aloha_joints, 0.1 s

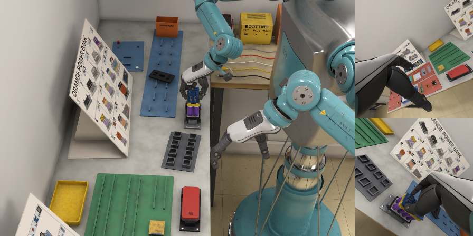R joints 82 30 -103 127 37 -98 112, 400 -106 936, -2 -4 -100, 98 -21 -2, 17, tips 15 24 124, 15 69 125, 7 43 72. L joints 11 83 27 124 82 -89 31, 393 409 1179, 0 0 -100, -100 0 0, 96, tips 15 12 123, 21 -106 124, 4 -106 125. Torso joints 350. Base. Camera 664 1145 1997, -12 -73 -67, -99 16 1
[0.187, 1.443, 0.470, 2.167, 1.431, -1.559, 0.534, 1.00, 0.015, 0.012, 0.123, 0.021, -0.106, 0.124, 0.004, -0.106, 0.125, 1.439, 0.519, -1.794, 2.220, 0.641, -1.710, 1.948, 0.17, 0.015, 0.024, 0.124, 0.015, 0.069, 0.125, 0.007, 0.043, 0.072, 0.350, 0.000, 0.000, 0.000]

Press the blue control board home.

[0.187, 1.444, 0.470, 2.168, 1.431, -1.559, 0.535, 1.00, 0.015, 0.012, 0.123, 0.021, -0.106, 0.124, 0.004, -0.106, 0.125, 1.449, 0.544, -1.787, 2.245, 0.646, -1.709, 1.940, 0.11, 0.015, 0.028, 0.124, 0.015, 0.065, 0.125, 0.007, 0.043, 0.074, 0.350, 0.000, 0.000, 0.000]
